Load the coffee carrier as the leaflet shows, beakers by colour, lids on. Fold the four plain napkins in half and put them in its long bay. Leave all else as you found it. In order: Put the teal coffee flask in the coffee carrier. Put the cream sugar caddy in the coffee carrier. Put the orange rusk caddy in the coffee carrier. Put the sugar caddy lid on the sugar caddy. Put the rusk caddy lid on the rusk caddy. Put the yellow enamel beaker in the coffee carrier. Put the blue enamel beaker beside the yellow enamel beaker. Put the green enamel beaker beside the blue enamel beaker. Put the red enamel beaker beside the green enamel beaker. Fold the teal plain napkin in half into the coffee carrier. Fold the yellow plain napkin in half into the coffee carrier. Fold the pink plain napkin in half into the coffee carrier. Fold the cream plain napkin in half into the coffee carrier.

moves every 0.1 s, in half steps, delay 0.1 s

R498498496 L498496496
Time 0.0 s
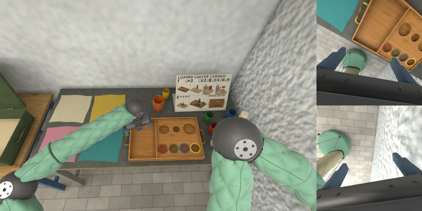C555 R652699232500600500594500535110e552595286 L477697343500600500594500535110e379660266

B501500500
B505499500
R500496498 L500498498 B510498500
B514497500
B518496500
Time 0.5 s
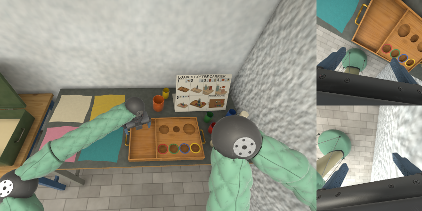C555 R652699235500600500594500535110e551595289 L477697346500600500594500535110e378660270

B523495500
B528494500
B531493500
B533492500
B536492500
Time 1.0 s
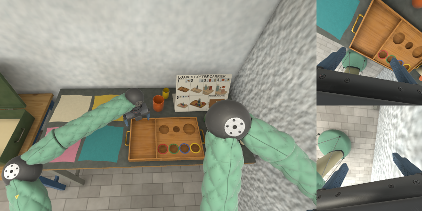C555 R650699250500600500594500535110e549595304 L475697361500600500594500535110e376660284

B537492500
B537492500
B538492500
B537492500
B537492500
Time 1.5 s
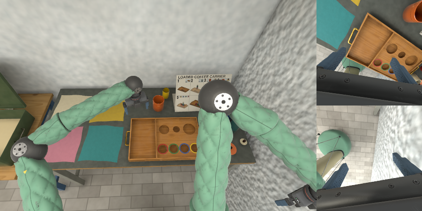C555 R647699269500600500594500535110e547595323 L472697380500600500594500535110e374660303

B534492500
B532493500
B528494500
B525495500
B521495500
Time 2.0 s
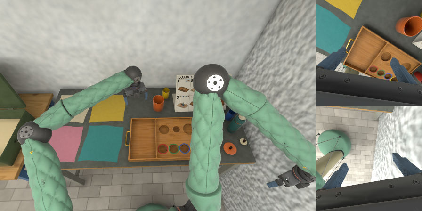C555 R645699285500600500594500535110e545594339 L470697396500600500594500535110e371659319

B516496500
B511497500
B506499500
hold
hold
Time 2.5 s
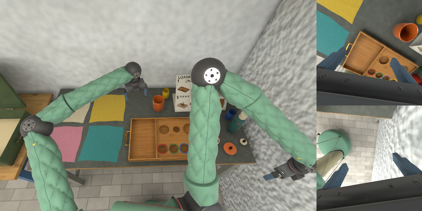C555 R645699290500600500594500535110e544594344 L470697401500600500594500535110e371659324

hold
hold
hold
R499498508
R498500520500502500500
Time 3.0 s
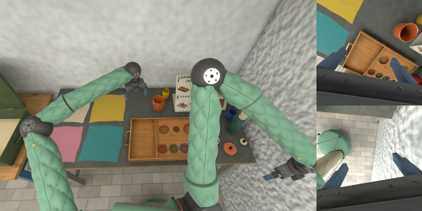C555 R644699291500600500594500535110e544595344 L470697401500600500594500535110e371660325

R499500542500504500500
R501502562500506500497 L498496496
R501504580500508500500
R500506593502510500496
R500506599502510500500
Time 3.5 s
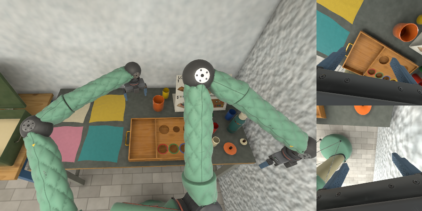C555 R645700308500600499596500529106e536603352 L469697401500600500594500535110e371660324

R500506599502510500500
R502506596502510500500
R502506596502510500497e463546530
R501504599502510500500
R500504597502508500500
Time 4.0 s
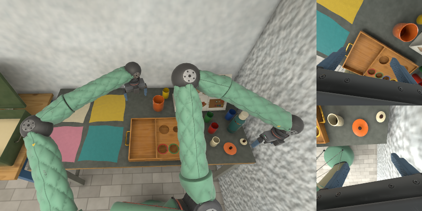C555 R645703334500600499598500520103e528614359 L469697401500600500594500535110e371660324

R501504599502510500500
R501506599500510500500
R501506599500510500500
R500506597502508500496e484542524
R502504594502508500500e488538521
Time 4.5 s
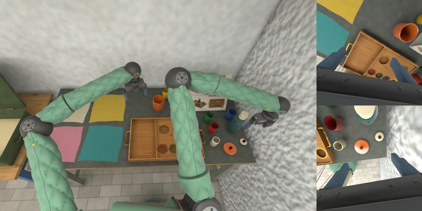C555 R646705361500600499599500512103e524625366 L469697401500600500594500535110e371659324

R500504593502510500500e492540521
R501504586502510500500e494542523
R500502576502508500500e496536521
R500500552e498528516
R499500530502502500500e497522510
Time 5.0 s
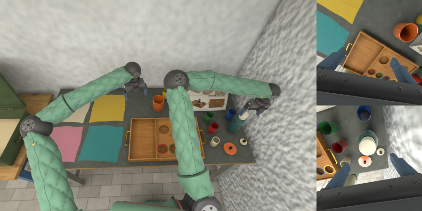C555 R646707382500600499600500505099e523631370 L469697401500600500594500535110e370659324

R499498512502502500500e499516508
hold
R500494498
hold
hold
hold
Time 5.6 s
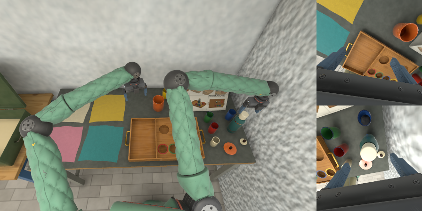C555 R646707384500600500600500504099e523632370 L469697401500600500594500535110e370659324

R500494496
R499492494
hold
hold
hold
R498502498
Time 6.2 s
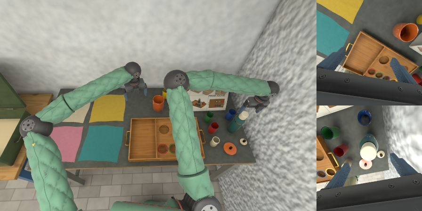C555 R646707383500600500600500504099e523631370 L469697401500600500594500535110e370659324

R498510500
R498522502
R498532502
R498542500
R498544500
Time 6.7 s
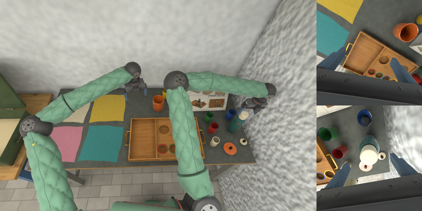C555 R646714384500600500600500504099e523635372 L469697401500600500594500535110e370659324

R498546500e502532516
R500544498e501530514
R500546496e501532514
R500546496e502534516
R500540498e498530514
